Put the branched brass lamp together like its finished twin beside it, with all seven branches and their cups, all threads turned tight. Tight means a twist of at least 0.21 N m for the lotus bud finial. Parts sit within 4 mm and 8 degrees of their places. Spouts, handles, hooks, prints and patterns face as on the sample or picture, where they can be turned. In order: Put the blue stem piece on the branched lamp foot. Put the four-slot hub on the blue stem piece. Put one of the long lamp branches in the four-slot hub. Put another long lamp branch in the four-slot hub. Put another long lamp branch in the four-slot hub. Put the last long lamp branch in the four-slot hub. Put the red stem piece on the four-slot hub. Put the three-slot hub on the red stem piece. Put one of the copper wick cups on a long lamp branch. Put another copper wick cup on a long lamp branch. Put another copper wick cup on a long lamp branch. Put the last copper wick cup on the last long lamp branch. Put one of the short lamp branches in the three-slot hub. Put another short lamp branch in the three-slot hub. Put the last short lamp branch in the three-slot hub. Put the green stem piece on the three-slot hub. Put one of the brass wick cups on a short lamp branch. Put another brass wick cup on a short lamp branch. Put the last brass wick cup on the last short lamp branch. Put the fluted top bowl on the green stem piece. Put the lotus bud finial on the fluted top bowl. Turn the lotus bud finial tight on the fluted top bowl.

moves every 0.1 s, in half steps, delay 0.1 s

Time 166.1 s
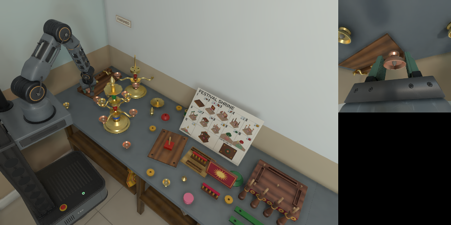C545 R381757555480594528421501439047e376633513

R503502504 B549501511
B551501512
B546500509
B535500505
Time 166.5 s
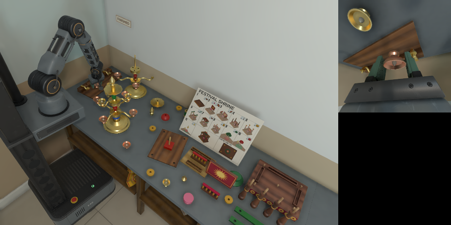C545 R392758572478594527423501436047e387633528

B518500504
hold
hold
hold
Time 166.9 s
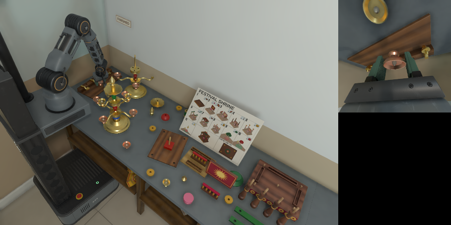C545 R396758578478594527424501436047e393633535

hold
hold
R510480494502506501500
R522458489502514501500
